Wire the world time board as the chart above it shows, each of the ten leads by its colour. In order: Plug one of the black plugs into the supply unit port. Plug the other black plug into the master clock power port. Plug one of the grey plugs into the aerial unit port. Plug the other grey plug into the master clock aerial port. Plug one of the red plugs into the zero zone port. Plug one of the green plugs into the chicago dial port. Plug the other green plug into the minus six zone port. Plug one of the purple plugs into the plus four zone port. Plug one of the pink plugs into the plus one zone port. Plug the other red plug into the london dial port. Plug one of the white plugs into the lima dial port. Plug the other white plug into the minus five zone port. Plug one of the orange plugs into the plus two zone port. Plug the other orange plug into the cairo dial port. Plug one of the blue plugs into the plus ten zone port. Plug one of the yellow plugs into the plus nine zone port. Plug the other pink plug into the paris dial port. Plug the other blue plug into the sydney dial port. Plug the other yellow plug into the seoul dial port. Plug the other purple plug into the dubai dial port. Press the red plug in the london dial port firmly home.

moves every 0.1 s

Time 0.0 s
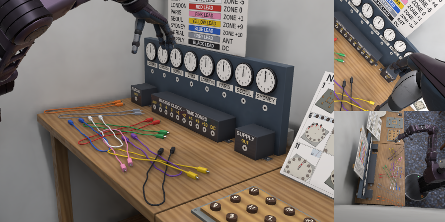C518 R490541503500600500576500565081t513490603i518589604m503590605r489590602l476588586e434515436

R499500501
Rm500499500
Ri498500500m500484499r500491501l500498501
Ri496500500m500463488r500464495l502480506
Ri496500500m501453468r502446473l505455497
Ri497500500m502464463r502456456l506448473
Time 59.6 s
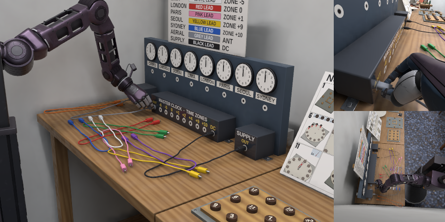C518 R486617622552580530551500414000t511531603i513550605m506538553r492536547l481535543e438525603

R499499498500499500500t502505498i501494498
Rt500499500i500501500
R498496499t500498500i500504500
R494487495500500499500t500496500i500505500
R489477490t501491501i500509500m500499504r500499504l500499503
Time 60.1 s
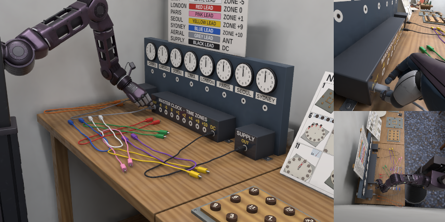C518 R485614621552580530551500414007t511527603i513554605m506538553r492536547l481535543e437522602

R482467485500498499500i499507500r500499503l501498504e482467492
R479464480500495499500t501494501m500500505r500498506l501497504e484463482
R484471468500494499500i500501500m499500505r500500503l501499503e494468472
R493482456501493499500t501499500m499500505r500501503l500500503e502476470
R503496449501493499500r500500502e509488474
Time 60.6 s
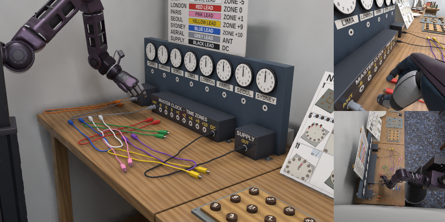C518 R479600605550579537560500420016t512519604i513560605m505536561r492535553l482533548e432506592

R509507449501494499500m500500502r500500502e517500478
R509517456500495499500l500500501e524513483
R507523467500495499500m500500501r500499501e526521489
R503526481e521526501
R500524493500499499500e515525507
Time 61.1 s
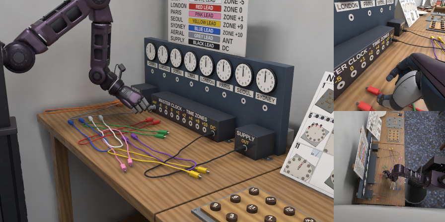C518 R483611588547578541566500425016t512519604i513560605m505536562r492534555l482533550e442511584

R499515499r500500501e509516506
R499505501
hold
hold
hold
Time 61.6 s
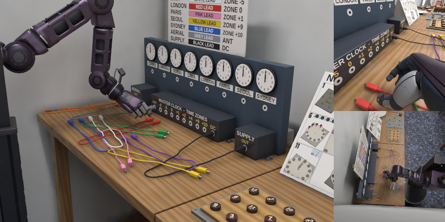C518 R483613588548578541566499425016t512519604i513560605m505536562r492534556l482533550e445515586

R508504504500501500500t500502500i500498500l501500500
R517509507501502500500t501510498i501490498m500500499r500500498l501500499
R519514507501502501500t500503500i500497500m500501500r500499500l501500500
R515515505500502501500t501512497i501489497m500500499r500500498l500500499
R507515503500502500500t500501500i500498500m500500501r500500501l500500501
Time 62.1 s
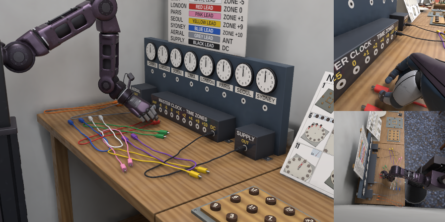C518 R490619591548578540563501423003t513528603i514552604m505537561r492534555l482533549e447520587

R501513501t500496501i499503501
R499508500
hold
hold
hold
R499500500t500506500i500495500
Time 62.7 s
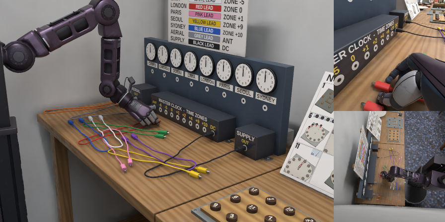C518 R490622591549578540563500422012t513522604i513556605m505536562r492534556l482533550e449524588

R500500501t500505500
Rt499505500i500494500
R500501501t500504500i501494500
Rt500504500i501494500
Rt499501500i500498500
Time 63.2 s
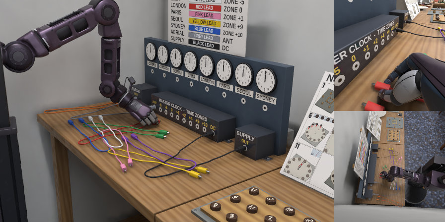C518 R490622591549578540563500422003t513527605i513550606m505536562r492534556l482533550e449524588

Rt500505498i501494497m500500499r500500499
Rt500510496i501489495m500500497r500500497l500500498
Rt501514495i502486494
R500494500t501518494i503484494m500500497
R502481499t501518493i503484493m500500497r500500498l501500498
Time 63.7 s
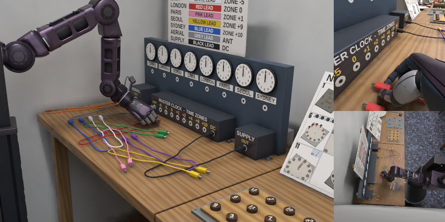C518 R491621591549578540563501422001t513528604i514549605m505537559r492534553l482533548e449524588

R503468499500501500500t501513496i502488496r500500498
R501460499500503500500t501507498i501493498m500500497r500500498l501500498e479465496
R494468495499504500500r500500498l500500498e481471496
R483489487499504500500t501508498i501491497m500500497r500500498e493488497
R485510487499504501500t501507498i501491497r500500498l500500498
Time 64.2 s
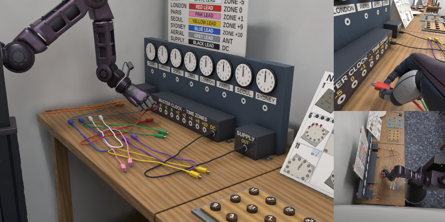C518 R488609588550578537559500419002t513528604i513549605m505537555r492534550l482533545e441511586

R503522500499504501500i501492497m500500498r500501498
R518525511t501508497m500501498l500501499
R522519515500502500500
R516510511t501510497i501491497r499501499l500501499
R507503505t501512496i501489496
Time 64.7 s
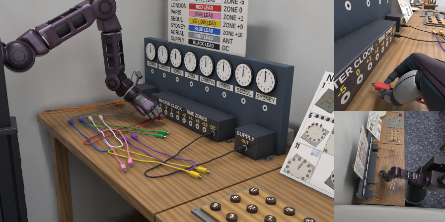C518 R495618592551579534555500417003t513528604i513549605m505538553r492535548l482534544e446520589

Rt501508498i501492498l500501499
Rr500501499
hold
R500499501i501492497
R503499502500501500500t501507498i501493497
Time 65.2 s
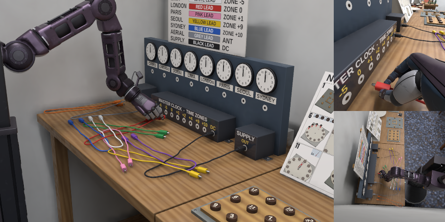C518 R496618593551579534555500417003t513528604i513549605m505538553r491536547l482535543e446521589

R506498505499503501500m500500501r500500501l500500501
R507498506499504501500t501506498i501494498
R508498506499504501500
R506499505m500500501l501499501
R505499504r500500501
